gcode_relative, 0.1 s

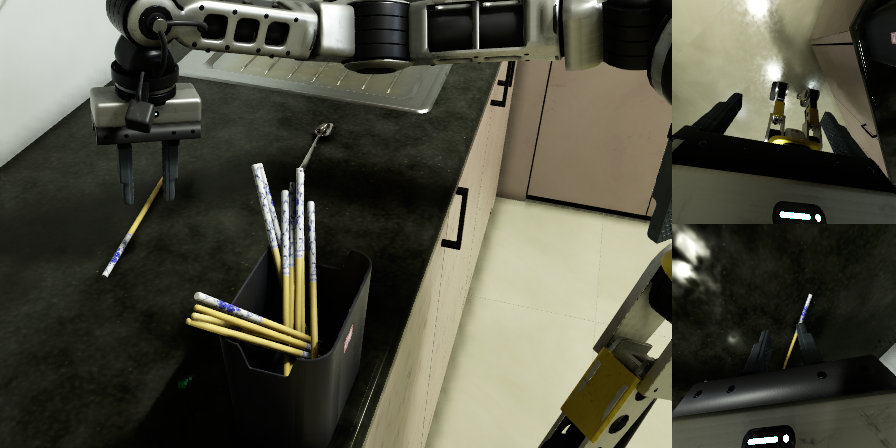R 573 -404 95, 11 1 -99, 99 -11 11, 35. L 341 151 295, 0 0 -100, 0 -100 0, 110. Camera 732 363 596, -38 -72 -59, -89 46 1

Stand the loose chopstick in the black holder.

T1 G91 G1 X9.6 Y1.7 Z-4.4 A0.7 B-0.3 C-4.1 S34.9
